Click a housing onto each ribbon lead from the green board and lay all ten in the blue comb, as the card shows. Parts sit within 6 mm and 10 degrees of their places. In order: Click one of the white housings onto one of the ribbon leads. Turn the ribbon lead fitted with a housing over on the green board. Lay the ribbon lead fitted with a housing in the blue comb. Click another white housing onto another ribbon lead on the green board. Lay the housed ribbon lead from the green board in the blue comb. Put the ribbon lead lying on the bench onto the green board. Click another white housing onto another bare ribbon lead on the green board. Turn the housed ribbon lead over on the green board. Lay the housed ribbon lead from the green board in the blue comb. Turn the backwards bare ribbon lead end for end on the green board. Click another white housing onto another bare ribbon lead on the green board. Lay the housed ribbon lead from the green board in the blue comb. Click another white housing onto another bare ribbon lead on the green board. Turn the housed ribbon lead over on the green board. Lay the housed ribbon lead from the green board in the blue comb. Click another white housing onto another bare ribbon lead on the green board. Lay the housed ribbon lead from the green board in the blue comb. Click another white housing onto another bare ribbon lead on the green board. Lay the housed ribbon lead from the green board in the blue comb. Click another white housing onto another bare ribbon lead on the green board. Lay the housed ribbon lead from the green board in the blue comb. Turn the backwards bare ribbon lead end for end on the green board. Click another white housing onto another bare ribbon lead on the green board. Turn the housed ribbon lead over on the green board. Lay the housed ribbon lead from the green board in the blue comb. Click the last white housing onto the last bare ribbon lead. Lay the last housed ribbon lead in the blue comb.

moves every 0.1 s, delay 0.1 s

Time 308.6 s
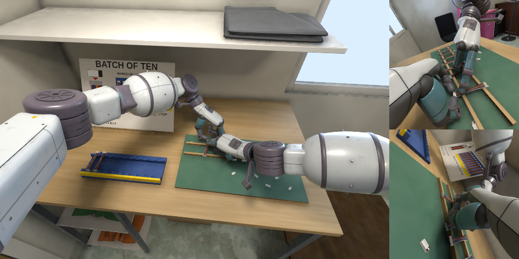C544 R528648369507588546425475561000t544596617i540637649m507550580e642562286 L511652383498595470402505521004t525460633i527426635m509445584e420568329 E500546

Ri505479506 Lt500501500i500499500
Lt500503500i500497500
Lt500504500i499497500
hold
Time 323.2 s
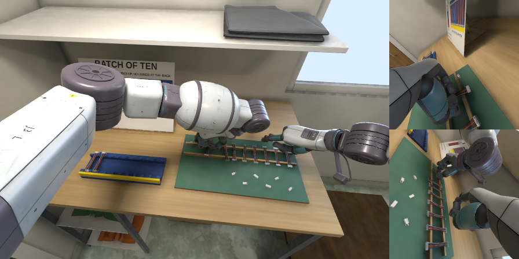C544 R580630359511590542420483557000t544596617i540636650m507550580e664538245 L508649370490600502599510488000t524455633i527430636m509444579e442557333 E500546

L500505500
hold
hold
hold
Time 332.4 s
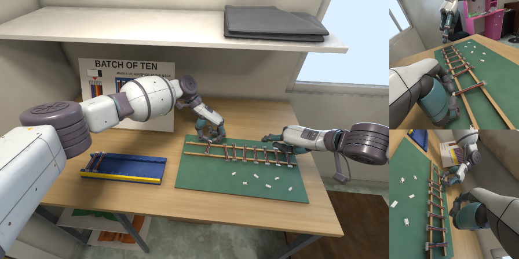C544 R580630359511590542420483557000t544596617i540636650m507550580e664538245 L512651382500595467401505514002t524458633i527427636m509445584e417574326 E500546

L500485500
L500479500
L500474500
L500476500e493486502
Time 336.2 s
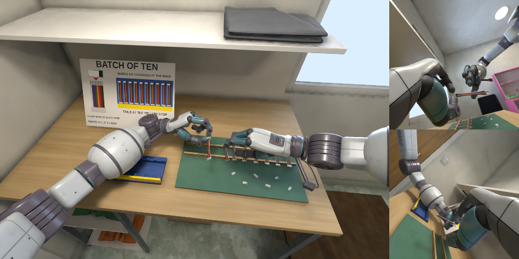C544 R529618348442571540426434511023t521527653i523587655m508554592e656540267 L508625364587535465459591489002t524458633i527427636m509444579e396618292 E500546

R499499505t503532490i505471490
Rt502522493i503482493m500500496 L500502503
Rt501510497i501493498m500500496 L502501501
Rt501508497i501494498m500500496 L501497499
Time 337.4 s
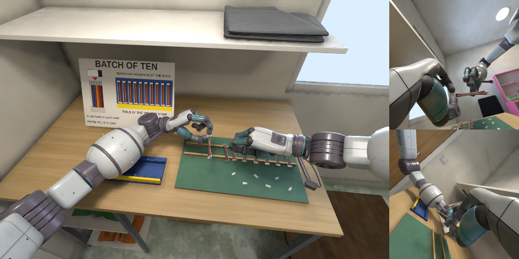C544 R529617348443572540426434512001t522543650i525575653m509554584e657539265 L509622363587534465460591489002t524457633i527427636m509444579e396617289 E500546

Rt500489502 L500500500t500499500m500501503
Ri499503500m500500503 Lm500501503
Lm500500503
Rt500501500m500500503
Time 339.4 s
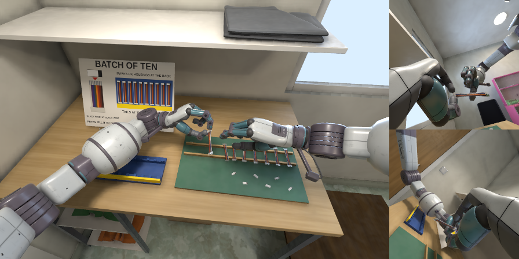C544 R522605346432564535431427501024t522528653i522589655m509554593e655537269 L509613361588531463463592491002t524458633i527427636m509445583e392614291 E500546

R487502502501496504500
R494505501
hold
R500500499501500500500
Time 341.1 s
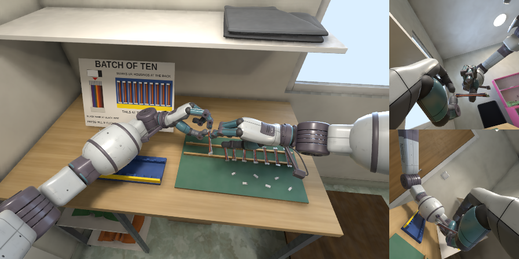C544 R514607348430563534432427496019t522530653i522586655m509554593e651541276 L509612361588531463464593491002t524458633i527427636m509445583e392614291 E500546

R491509504t500503500i501495500
R495505502500500500500t500503500i501495500
Rt499503500i500495500
R499501500t499503500i500496500
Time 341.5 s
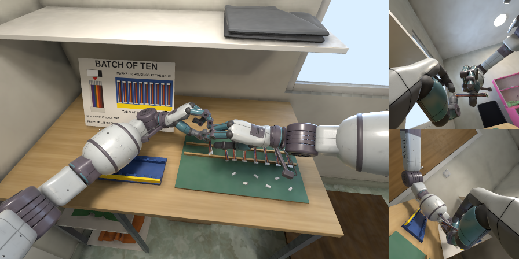C544 R510610349431563534432427496013t522534653i524580655m509554593e649543279 L509612361588531463464593490002t524458633i527427636m509445583e392614291 E500546

Rt500503500i500495500
Rt500504500i500495500 L500500500
Rt500504500i500495500
Rt500504500i501495500
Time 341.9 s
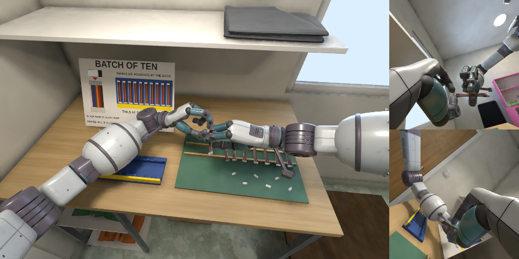C544 R510610349431563534432427496006t521538653i524574655m509554593e649543279 L509612361588531463464593491002t524458633i527427636m509445583e393614290 E500546

Rt500504500i501495500
Rt500504500i501494500
Rt500504500i501494500
Rt500504500
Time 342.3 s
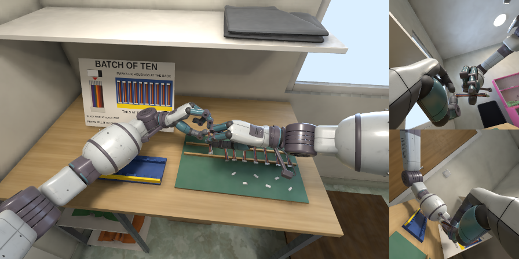C544 R510610349431563534432427496000t522542653i525568656m509554593e649543279 L509612361588531463464593491002t524458633i527427636m509445583e392614291 E500546

Rt500504500
Rt500504500
Rt500504500 Li500502499
Rt500503499i500494498m500500499 Lt500499500i500501500
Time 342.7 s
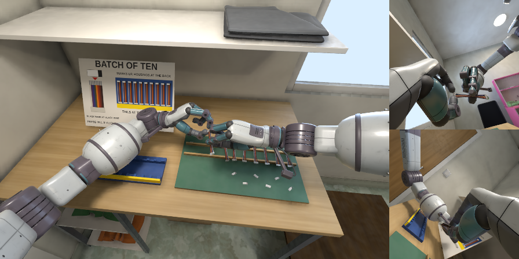C544 R510610349431563534432427496000t522546653i525566655m509554593e649543279 L509612361588531463464593491002t524458633i527427636m509445583e392614291 E500546

Rt501508497i502488496m500500496 Lt500501500i500499500
Rt501512495i502484494
Ri502486495m500500496 Lt500502500i500499500
Rt501513496m500500496 Li500498500
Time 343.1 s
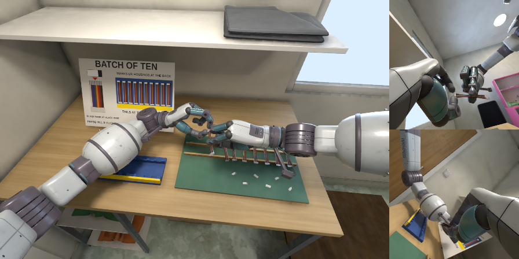C544 R510610349431563534432427496000t521547653i525563655m509554589e649543279 L509612361588531463464593491003t524459633i527426636m509445583e392614291 E500546

Rm500500496 Lt500504500i499496500m500500502
Rm500500496 Li499495499m500501505
Lm500500507
Rm500500496 Lm500500506
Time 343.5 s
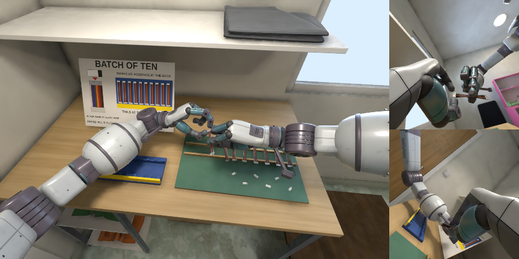C544 R510610349431563534432427496000t521547653i525563655m509554584e649543279 L509612361588531463464593491009t524462633i526421635m509446587e392614291 E500546

Lm500500504
Rm500500496
L499500500m500500501
Rm500501498 L492499503m500500501e501503498
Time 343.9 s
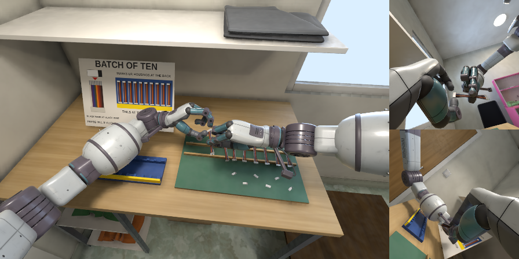C544 R510610349431563534432427496000t521547653i525563655m509555580e649543279 L509612361588531463464593491010t524463633i526420635m509446592e392614291 E500546

L483498507e503506495
L468501513501500502500e504509493
L458505518502500505500e503508494
L456509518505499512500e496500497
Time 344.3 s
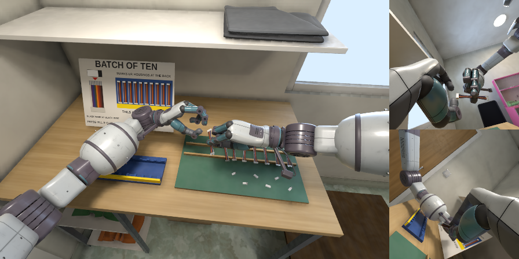C544 R510610349431563534432427496000t521547653i525563655m509555578e649543279 L499612365587533464462592491010t524463633i526420635m509446593e393617288 E500546

R500500501500500499500 L461509516508499519500e483486504
R500501503500501496500 L464508515509498524500
R499505505499502491500 L466511514509498525500i500501500
R496507510498504482500 L466512514509498525500
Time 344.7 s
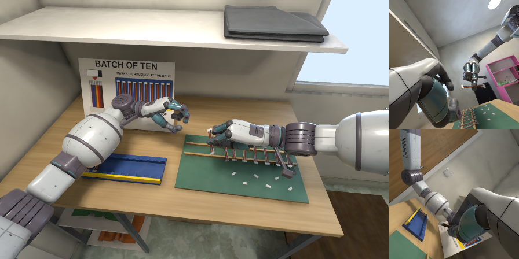C544 R510611350433566535429430497000t521547653i525563655m509555578e649541280 L483617371576558470439579499010t524463633i526420635m509446593e384609290 E500546

R495511515497506475500 L467514514510499525500
R495514518496507470500t502514495 L467515513510499525500
R495515519495507468500 L468515513510498525500e478469506
R495515519496508467500 L468516513510498524500e479470504
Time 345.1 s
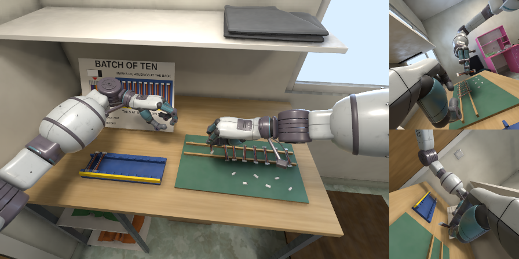C544 R510617356462586535410458506000t521547653i525563655m509555578e637521293 L468624377552583480416554507009t524463633i526421635m509446593e375597293 E500546

R496516519496508467500e429428547 L469516513509498524500
R496519518496508467500e423441544 L471518511509498523500
R496519518496507467500e418455541 L473516511509498522500
R494519519496507467500e421475538 L479512509507499518500
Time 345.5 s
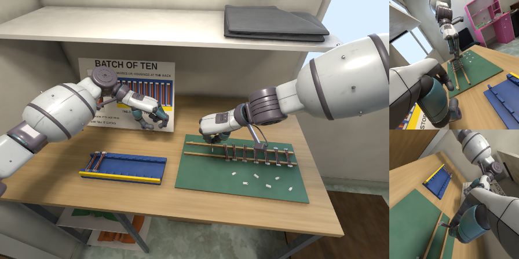C544 R510624364507595532402501518000t521547653i525563655m509555578e608498311 L455632382522597493403522509009t524463633i526421635m509446593e369588294 E500546

R494523517496508467500e428500536 L486509506505499512500
R493526516496507468500e438518533 L494505503503499506500
R494527514496506472500e446531530 L498501502
R495524511498504482500e470535520
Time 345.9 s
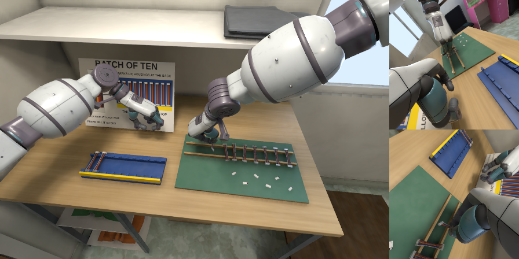C544 R510633370550584523414544526000t521547653i525563655m509555578e583502324 L449635385507600499401507509009t524463633i526421635m509446593e368585294 E500546

R497522506e494536511
R500516502500500498500e504526505
hold
R499501500
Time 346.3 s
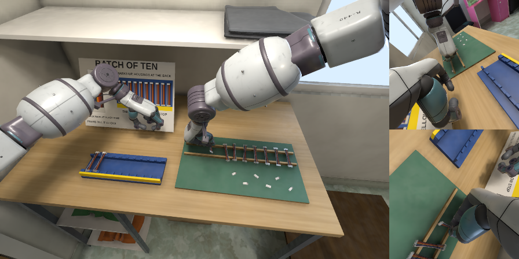C544 R509641373560578520420554527000t521547653i525563655m509555578e581513328 L449636385507600499401507509009t524463633i526421635m509446593e368585295 E500546

hold
hold
hold
R500502499e504506500
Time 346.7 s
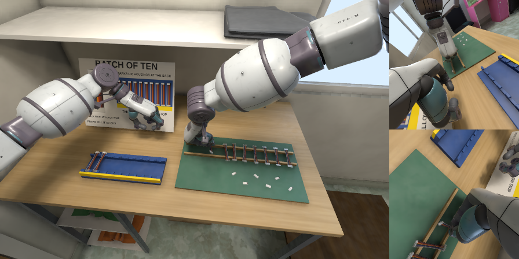C544 R509641373560578521420554527000t521547653i525563655m509555578e582513328 L449636385507600499401507509009t524463633i526421635m509446593e368585295 E500546

R500503498e507511500
R500506497500500501500e508514500
R500507498e508515500
R499506499e508516500
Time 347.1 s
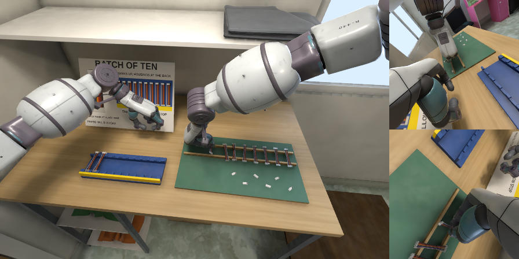C544 R509643372559578521420553527000t521547653i525563655m509555578e584518328 L449636385507600499401507509009t524463633i526421635m509446593e368586295 E500546

R500505499e507516500
hold
R500501500
hold
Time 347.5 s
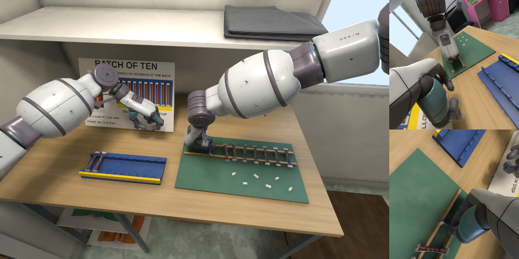C544 R509644372559578521420553527000t521547653i525563655m509555578e586521327 L449636385507600499401507509009t524463633i526421635m509446593e368585295 E500546

hold
hold
Rt503514496i502488496
R500499500t502507498i501494498
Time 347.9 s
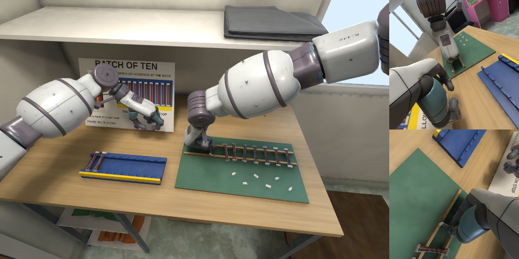C544 R509644372559578521420553527000t521547653i525563655m509555578e586521327 L449636385507600499401507509009t524463633i526421635m509446593e368585295 E500546

R500498500t499500500i500499500e504504499
R500497500t500500499i500501500e508509498
R500497500t500500499e509512498
R501497500i499502501e508508498
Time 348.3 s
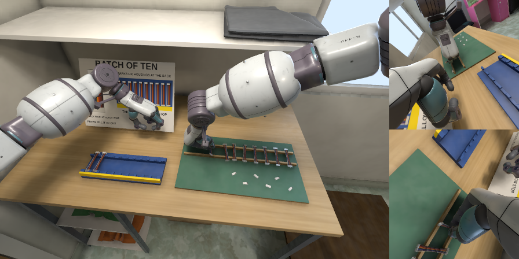C544 R509644372559578521420553527000t521544653i525562654m509555578e589525327 L449636385507600499401507509009t524463633i526421635m509446593e368586295 E500546

R500498499t500501500
R498497500t500497500i499509501m500500501
R495498501t500491500i497518501m500499507
R493500501t500489500i498516499m500498509
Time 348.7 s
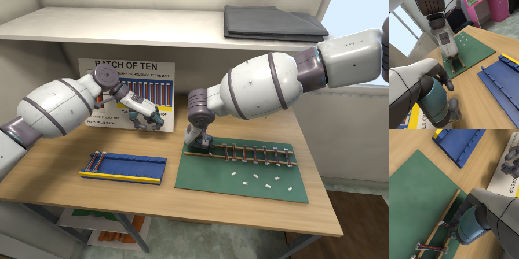C544 R509643372559578521420553527000t521543653i525567655m509555579e589525327 L449636385507600499401507509009t524463633i526421635m509446593e368586295 E500546

R493501501t500493500i499509499m500499505
R493494501t501498500i500501499m500500503
R493483501m500500503
R493474501t500502500e498485499
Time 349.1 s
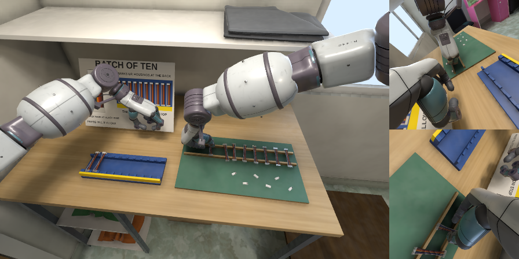C544 R506641372559578521420553527012t521534653i523580654m509554587e587524327 L449636385507600499401507509009t524463633i526421635m509446593e368585294 E500546

R494473501t500503501m500500503e500483498
R496479500m500500503e500485498
R498489501
Rm500501503
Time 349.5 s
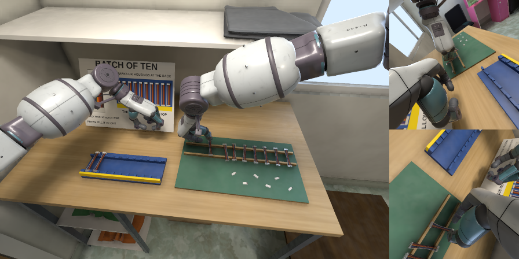C544 R504632373559578521420553527009t522537654i523579654m509554591e587519327 L449636385507600499401507509009t524463633i526421635m509446593e368586295 E500546

hold
R500500500
Rt505502500i500505501m500500501
Rt534515496i498530501m499503521
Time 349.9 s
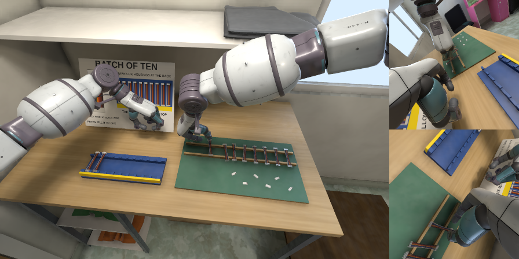C544 R503632373559578521420553527009t522537654i523579654m509555593e587519327 L449636385507600499401507509009t524463633i526421635m509446593e368586295 E500546

Rt557538481i501564491m496534554
Rt556558462i510578475m494597553
Rt526568448i514563467m499621515
Rt494556455i511534475m502598476
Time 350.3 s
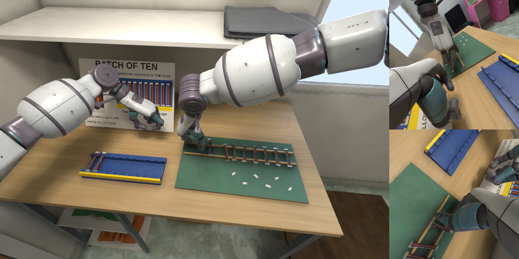C544 R503632373559578521420553527032t587583628i528653641m503618657e587519327 L449636385507600499401507509009t524463633i526421635m509446593e368586295 E500546

Rt484533473i506513487
Rt490511492i503502498m501513489
Rt496497505i503491509m500478515
Rt493486517i503479518m500407525
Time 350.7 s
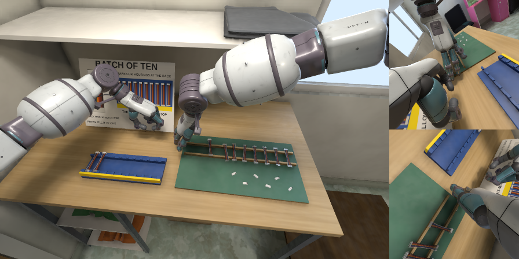C544 R503632373559578521420553527034t576626593i537674623m506687628e587519327 L449636385507600499401507509009t524463633i526421635m509446593e368586295 E500546

Rt483478521i503474520m501369481
Rt472476516i502473517m501396437
Rt478484508m501455436
Rt488492503i500489505
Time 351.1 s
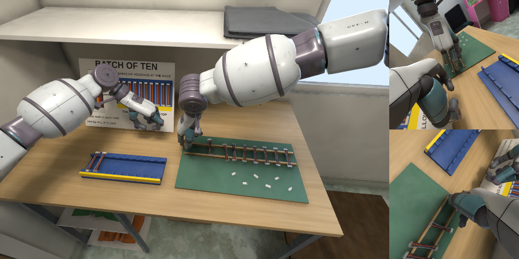C544 R503632373559578521420553527000t552602616i541643647m507550602e587519327 L449636385507600499401507509009t524463633i526421635m509446593e368586295 E500546

Rt497496501m500499491
Rt499497501m500501493
R503497500501501501500 L505500500
R508492499502502503500t500499500 L514500499
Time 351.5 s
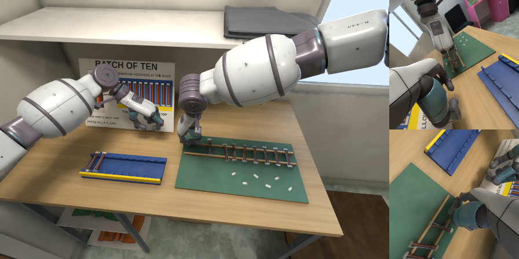C544 R504632373559578521420553527000t545596617i540636649m507549582e588519327 L449636385507600499401507509009t524463633i526421635m509446593e368586295 E500546

R521489496503503506500t499500500 L530500498
R538489493505504510500 L547500496
R553493490506505512500e572503464 L560501496
R560496489507505514500e577507455 L567502495e530507520
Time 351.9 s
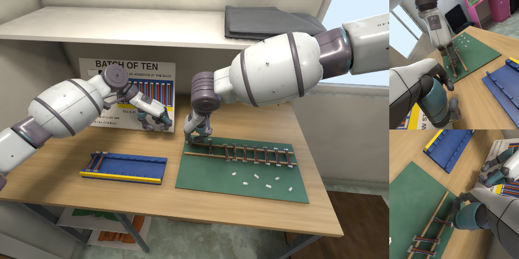C544 R514627371552582523416543534000t544596617i540636649m507550581e608518317 L463636384507600499401507509009t524463633i526421635m509446593e376589299 E500546

R561499489507505514500e576513448 L568504495e533507520
R560500489508506514500e573517441 L567506496e536508519
R559504488507506514500e567522436 L565512496e539511517
R559505489507506514500e561523432 L561516496e539511514
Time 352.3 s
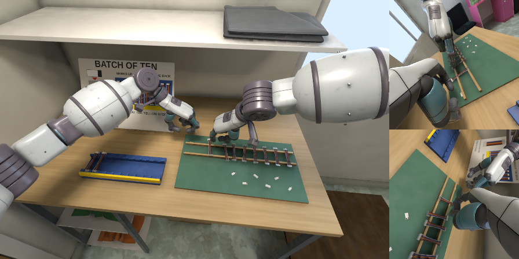C544 R538627367537588529413522545000t544596617i541636649m507550581e638524294 L491638382507600498401507509009t524463633i526421635m509446593e390592307 E500546

R560505490507506514500e554523428 L548519497e532511510
R559506489508505514500e547522426 L530520498
R558506489508505513500 L512515499
R555505490508505513500 L503506499
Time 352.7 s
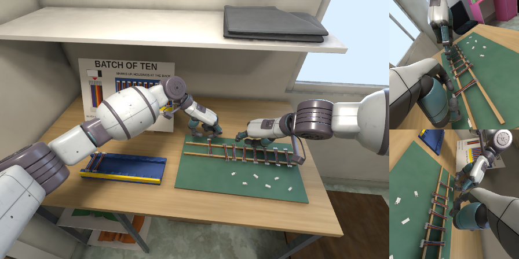C544 R562629362521591536415499552000t544596617i540636649m507550581e657533264 L508646381506600498401507509009t524463633i526421635m509446593e400595310 E500546

R547506491506505511500 L499502500
R534505494504504508500
R519503498502502504500
R508502500
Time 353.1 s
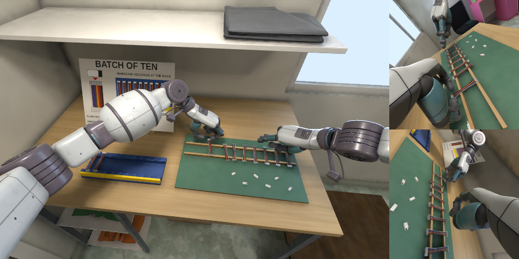C544 R579631360511590542419484557000t544596617i540636649m507550581e664538246 L508647381507600499401507509009t524463633i526421635m509446593e400596310 E500546

R502501500500500500500
hold
R499500500
hold
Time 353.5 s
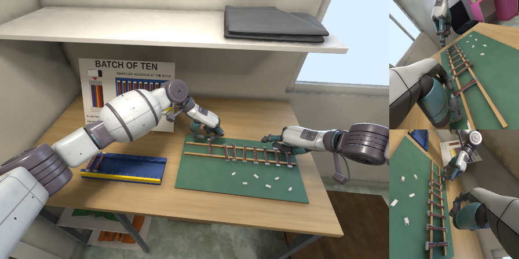C544 R580631359511590542420483557000t544596617i540636649m507550581e664538245 L508647381507600499401507509009t524463633i526421635m509446593e400596310 E500546

L500501500499500500500
L502502502494498501500
L504503505489495501500
L507503506486494501500
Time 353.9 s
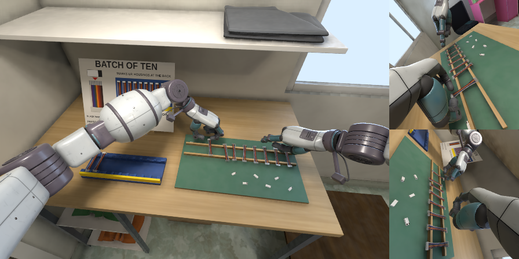C544 R580631360511590542419483557000t544596617i540636649m507550581e664538246 L509647381506600494400507507009t524463633i526421635m509446593e403596311 E500546

L506504506485494501500
L506504506485493501500
L505504506487494502500
L504507504492496501500
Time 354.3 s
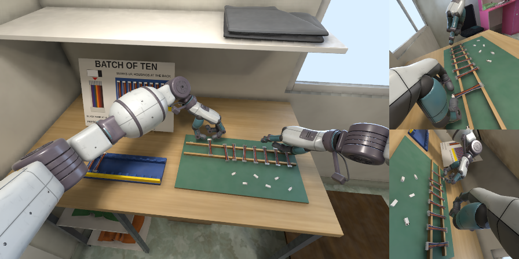C544 R580631360511590542420483557000t544596617i540636649m507550581e664538246 L511649383507596474400506496009t524463633i526421635m509446593e412595315 E500546

L503508502
L501508500
L500504500
hold
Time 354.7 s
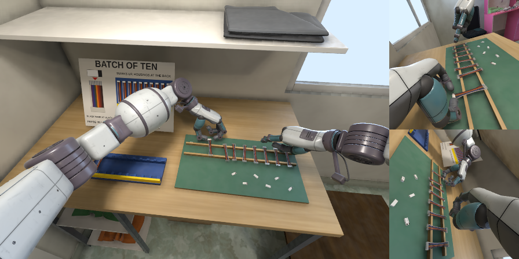C544 R580631360511590542420483557000t544596617i540636649m507550581e664538246 L512652384507595469400505493009t524463633i526421635m509446593e414596315 E500546

hold
hold
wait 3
L500499500
hold
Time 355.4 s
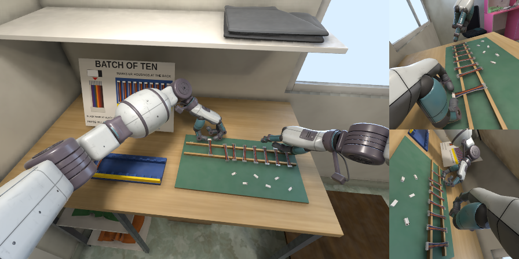C544 R580631360511590542420483557000t544596617i540636649m507550581e664538246 L512652384507595469400505493009t524463633i526421635m509446593e414596315 E500546

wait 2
L500501501t500499500i500501500
Lt500496500i500504500
L500500501
Lt500496500i500504500
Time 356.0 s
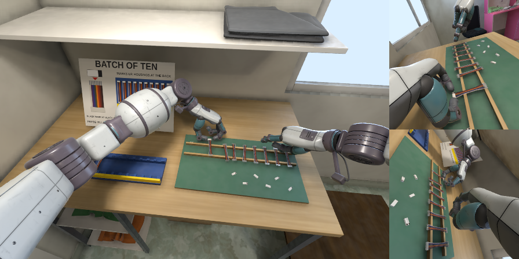C544 R580631360511590542420483557000t544596617i540636649m507550581e664538246 L512652384507595469400505493006t524461633i526423635m509446593e414596315 E500546

Lt500497500i500504500
Lt500497500i500505500
Lt500502500i500500501
Lt500500499i500501499m500500499
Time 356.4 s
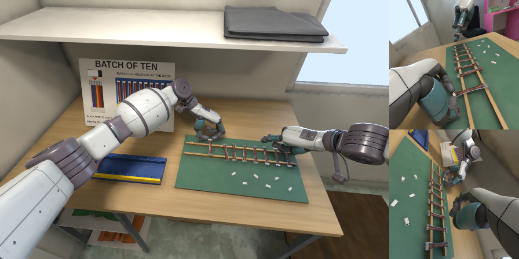C544 R580631360511590542420483557000t544596617i540636649m507550581e664538246 L512652384507595469400505493002t524458634i527427636m509446593e414596315 E500546

Lt501497498i501503497m500500496
Lt501493498i501506497
Lm500500496
Lt500494498m500500496
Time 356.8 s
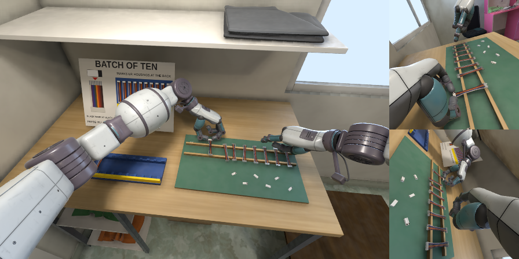C544 R580631360511590542420483557000t544596617i540636649m507550581e664538246 L512652384507595469400505493002t524458633i527427635m509446589e414596315 E500546

Li501506497m500500496
Lt500496498m500500496
Lm500500496
L499497500
